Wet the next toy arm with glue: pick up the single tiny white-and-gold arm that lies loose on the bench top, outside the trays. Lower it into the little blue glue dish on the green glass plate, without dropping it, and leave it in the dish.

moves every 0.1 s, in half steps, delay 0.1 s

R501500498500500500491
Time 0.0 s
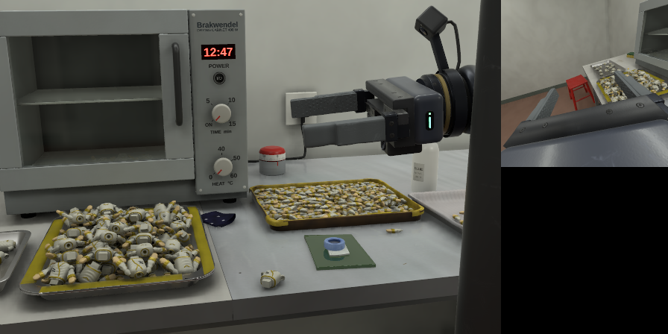C514 R514520387400509500499491600110e585436359

R508500507500500497500
R517504520500500494483
R530506539499502489500
R542510555499502480490
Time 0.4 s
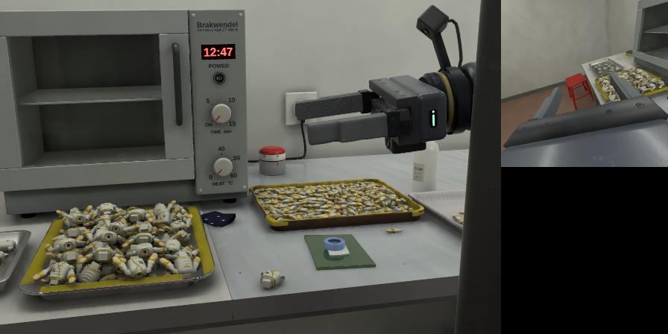C514 R516521390401512500499492600091e586436359

R555516568498502475500
R561520582498502472490
R563524586496504470500
R563526586496504470490
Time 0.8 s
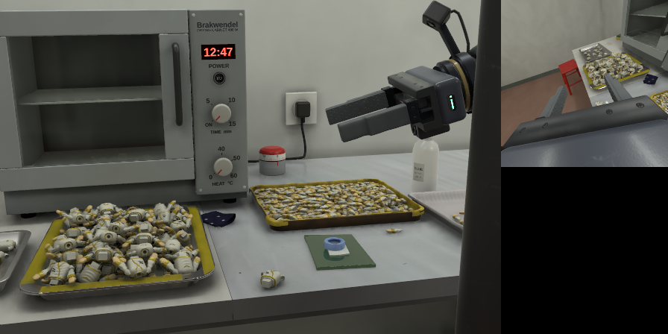C514 R528525406405531501499493600072e590436359

R563530586496504470500
R563534586498504469490
R562536585498502469500
R560540583498502469490
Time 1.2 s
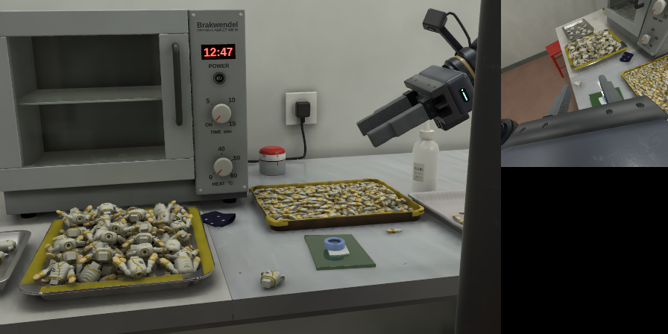C514 R542531425414551502500496600054e593438366

R559548582498504469500
R556556579498504469490
R548566573496502470500
R540576566498502472500
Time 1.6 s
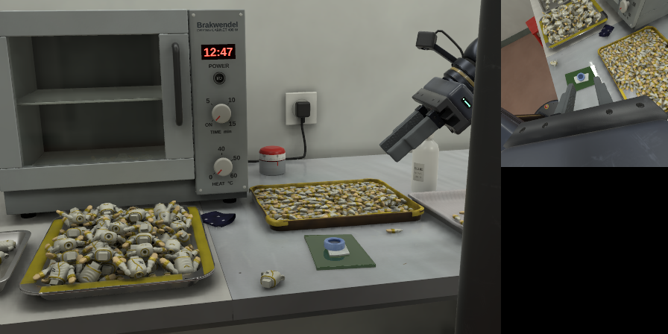C514 R554543443428570502501498600036e595442379

R530582554498502472500
R514578533500502476500
R503564518500502482500
R498544506500502487500
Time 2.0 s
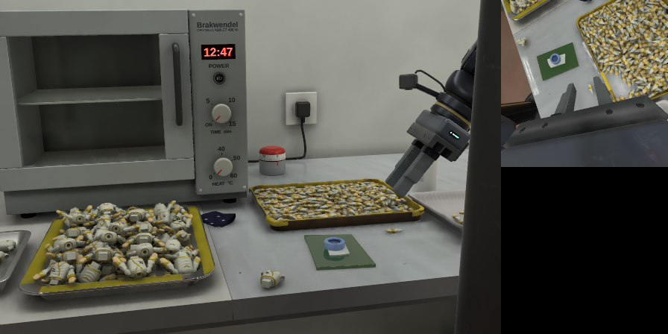C514 R559560453443582501502500600036e593451392

R497524500499502492500
R500508497
hold
hold
hold
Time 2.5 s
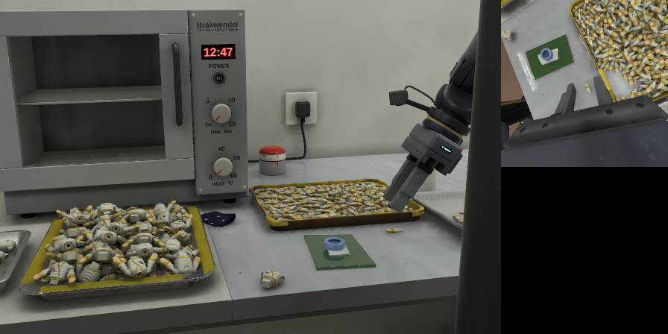C514 R559565454447585501503500600036e592453395

hold
hold
R501496496
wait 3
R498510499500500500488
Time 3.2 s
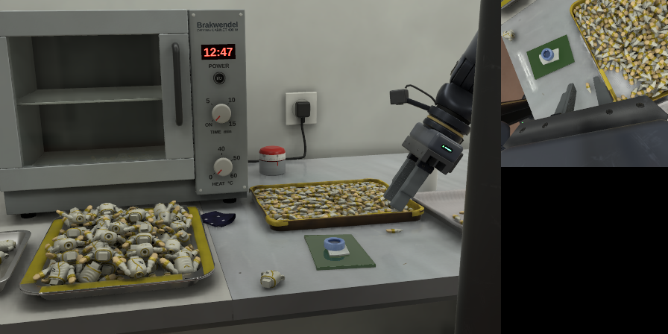C514 R559565453447585501503500600036e592453395

R496522499
R494536500
R493542499
R493536499
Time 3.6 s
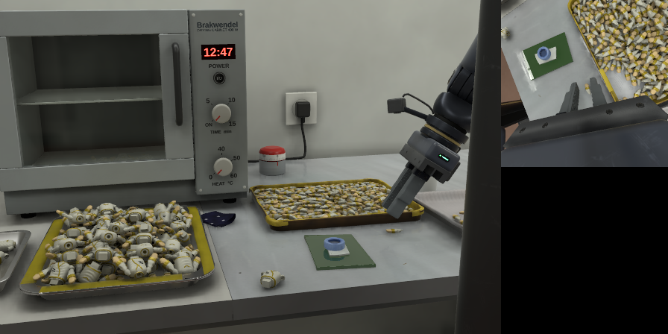C514 R558569454447585501503500600024e591455398

R494524498
R498510499
hold
R501498498
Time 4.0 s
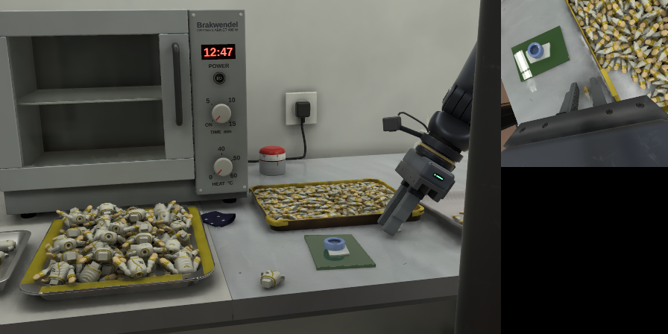C514 R556575454447585501503501600024e590458401

R501498498503502500483
hold
R500498497500500500500
hold
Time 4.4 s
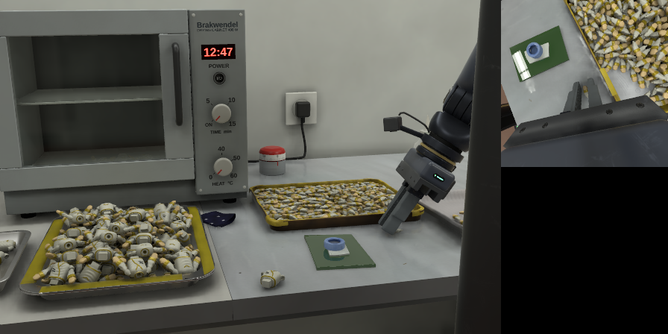C514 R556575454447585503504499600010e590458401

hold
hold
R494486495500500503500
R484470488500500506500
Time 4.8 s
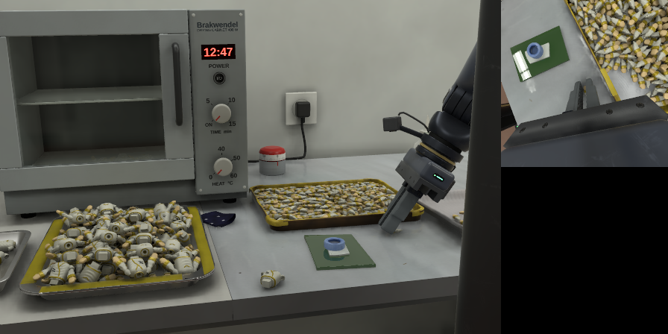C514 R556575454447585502504500600009e590458401

R464456474500500516500
R443450462501500527500
R425456452501500533500
R415466445503500537500
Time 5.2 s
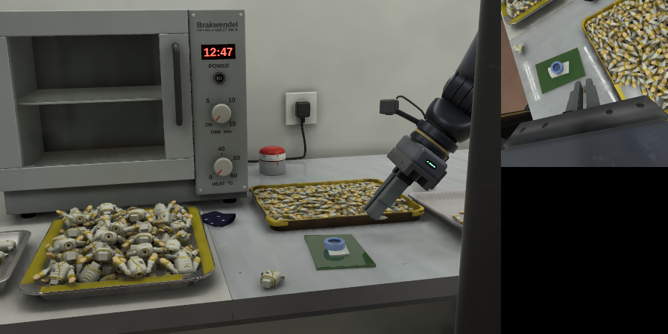C514 R547566448435576503504500600009e589454396

R417480447501500535500
R425492452501500533500
R449506464502500523500
R473512477503500515500
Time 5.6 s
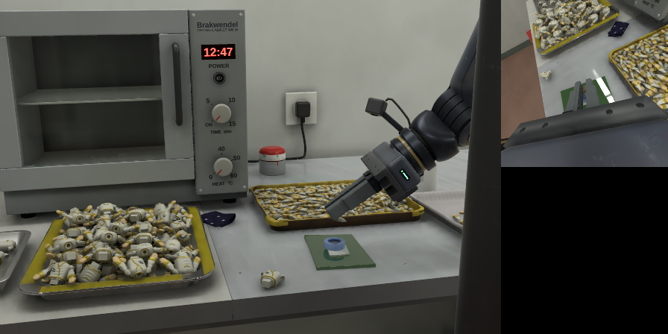C514 R529563437419559503504500600009e584453395

R491508489501500508500
hold
hold
hold
R501504498
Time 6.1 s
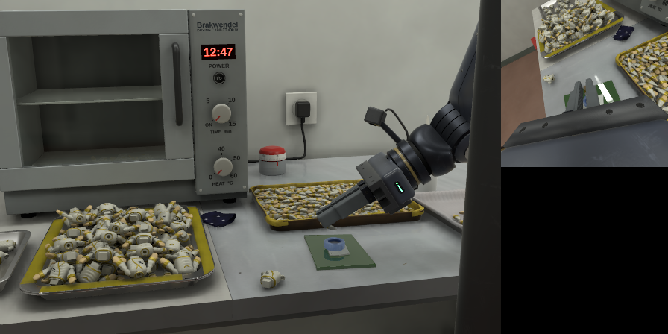C514 R527564435416555504504500600009e583456398

R503510497
R504518495
R505522497
R504518498
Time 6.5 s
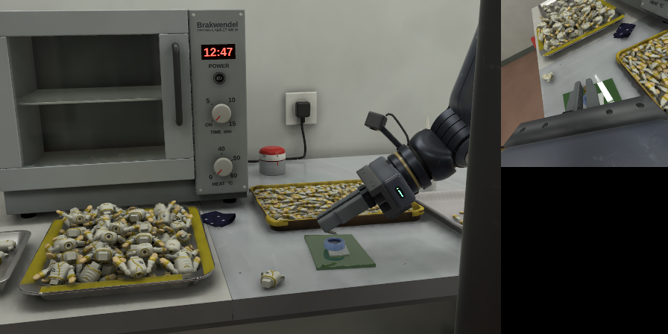C514 R528567435416555504504500600009e583457399

R504510498
R504504498
hold
hold
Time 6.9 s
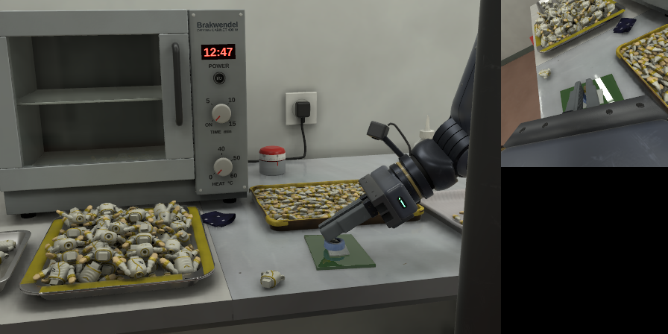C514 R528570435416554504504500600009e583459401

hold
R500500497500498500513
hold
R500500500500500500500
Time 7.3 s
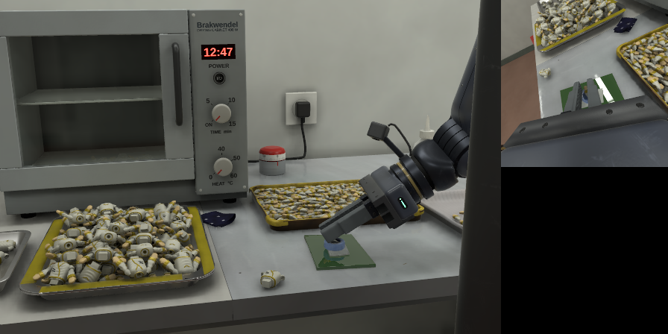C514 R528570435416554503503500600017e583459402

hold
R501490498500500500508
R501478498
R507460498501500493527
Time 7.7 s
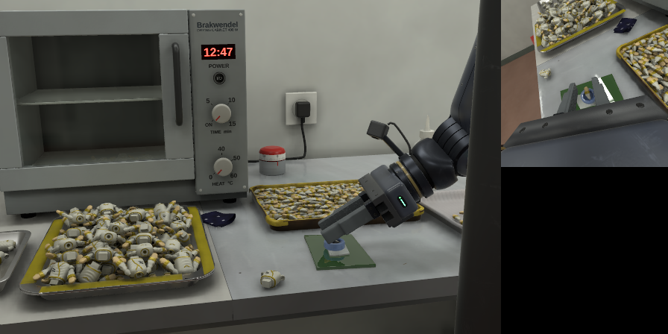C514 R528569435416555503504500600030e583459401

R514440499500500482500
R521430497499500473540
R530432496498500472536
R533444499498500475540
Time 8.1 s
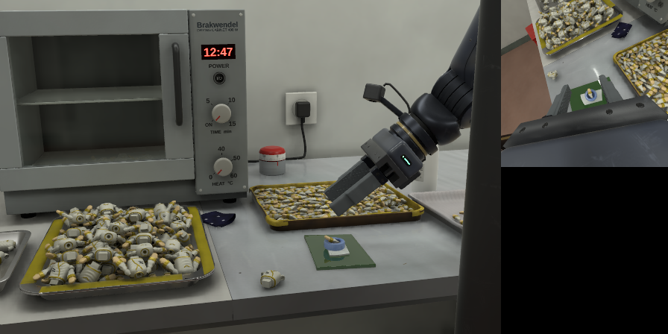C514 R532556435425566503503500600061e584449389

R527460499500500482540
R517478499501500490535
R507492498
hold
